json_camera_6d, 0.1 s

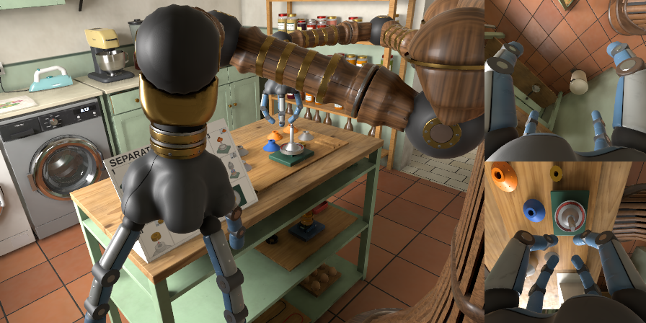R 152 -164 1408, 6 89 44, -5 45 -89, 47, tips 0 -33 179, 35 0 179, 0 33 179, -34 0 179. L -85 146 473, -9 89 44, 70 -26 67, 195, tips 0 110 179, 110 0 179, 0 -110 179, -110 0 179. Base. Camera 1491, -6 -89 -44
{"right": {"position": [0.152, -0.164, 1.408], "rotation": [0.997, -0.032, -0.076, -0.054, 0.447, -0.893], "gripper": 0.047, "thumb": [0.000, -0.033, 0.179], "index": [0.035, 0.000, 0.179], "middle": [0.000, 0.033, 0.179], "ring": [-0.034, 0.000, 0.179]}, "left": {"position": [-0.085, 0.146, 0.473], "rotation": [-0.714, -0.365, 0.598, 0.695, -0.263, 0.669], "gripper": 0.195, "thumb": [0.000, 0.110, 0.179], "index": [0.110, 0.000, 0.179], "middle": [0.000, -0.110, 0.179], "ring": [-0.110, 0.000, 0.179]}, "base": [0.000, 0.000, 0.000]}

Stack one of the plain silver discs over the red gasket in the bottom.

{"right": {"position": [0.109, -0.136, 1.403], "rotation": [0.997, -0.031, -0.076, -0.054, 0.446, -0.893], "gripper": 0.035, "thumb": [0.000, -0.029, 0.178], "index": [0.029, 0.000, 0.177], "middle": [0.000, 0.027, 0.177], "ring": [-0.029, 0.000, 0.177]}, "left": {"position": [-0.086, 0.145, 0.473], "rotation": [-0.714, -0.366, 0.598, 0.695, -0.263, 0.669], "gripper": 0.195, "thumb": [0.000, 0.110, 0.179], "index": [0.110, 0.000, 0.179], "middle": [0.000, -0.110, 0.179], "ring": [-0.110, 0.000, 0.179]}, "base": [0.000, 0.000, -0.001]}
